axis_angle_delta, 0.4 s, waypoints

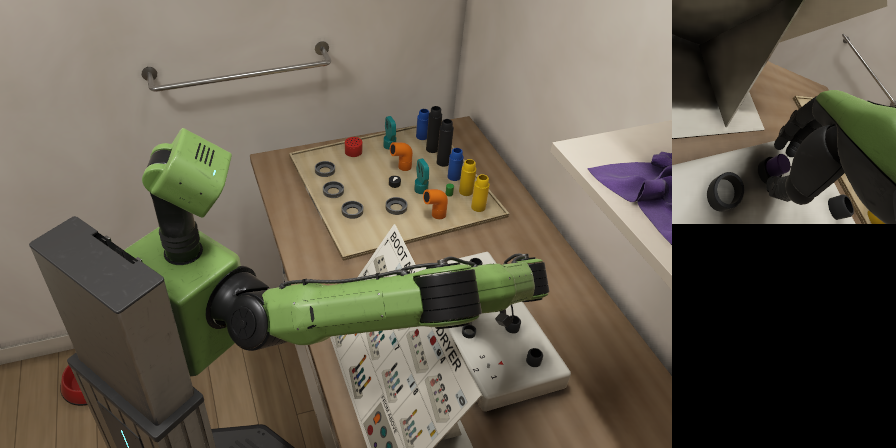R 457 -348 85, 18 19 -96, -12 98 17, 32, tips 15 23 124, 24 70 125, 6 70 125, -10 41 64. Base. Camera -443 -782 1187, 57 48 -67, 64 -77 -2

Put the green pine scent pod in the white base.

position: 1.4 -0.1 4.0; rotation: -0.23 0.38 -0.90 5.7; gripper: 3.7; thumb: 0.0 -0.3 0.1; index: 0.0 0.3 0.0; middle: 0.0 0.3 0.0; ring: 0.0 0.0 0.1
base: 0.0 0.0 0.0
